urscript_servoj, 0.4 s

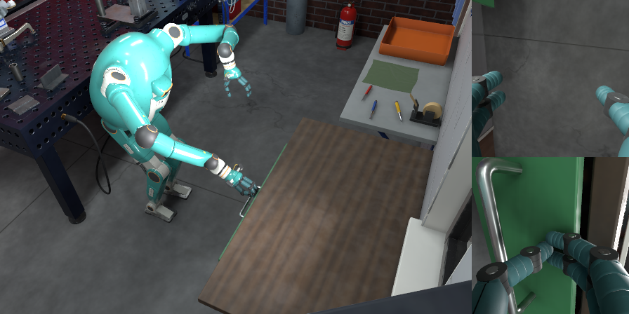R joints 92 58 -100 75 5 -32 111, 746 -289 726, 84 0 -54, 54 0 84, 0, tips 0 -6 144, 12 3 146, -12 2 146. L joints 72 68 -39 130 69 -94 71, 464 194 861, 31 -7 -95, -95 -1 -31, 99, tips 0 58 146, 12 -58 147, -12 -57 147. Torso joints 395. Base. Camera 1196 -1342 2078, -32 64 -70, 91 41 -4
servoj([1.6063, 1.0045, -1.7409, 1.3136, 0.0799, -0.5627, 1.9333]) # right
rq_move(255) # right
set_thumb([0.000, -0.006, 0.144]) # right
set_index([0.012, 0.003, 0.146]) # right
set_middle([-0.012, 0.002, 0.146]) # right
servoj([1.2558, 1.1912, -0.6731, 2.2700, 1.1971, -1.6350, 1.2417]) # left
rq_move(55) # left
set_thumb([0.000, 0.058, 0.146]) # left
set_index([0.012, -0.058, 0.147]) # left
set_middle([-0.012, -0.057, 0.147]) # left
set_torso([0.395])
set_base([0.000, 0.000, 0.0000])

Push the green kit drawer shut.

servoj([1.6121, 0.9766, -1.7421, 1.2516, 0.1010, -0.5292, 1.9173]) # right
set_thumb([0.000, -0.004, 0.144]) # right
set_index([0.012, 0.005, 0.146]) # right
set_middle([-0.012, 0.003, 0.146]) # right
set_base([0.000, 0.000, -0.0001])
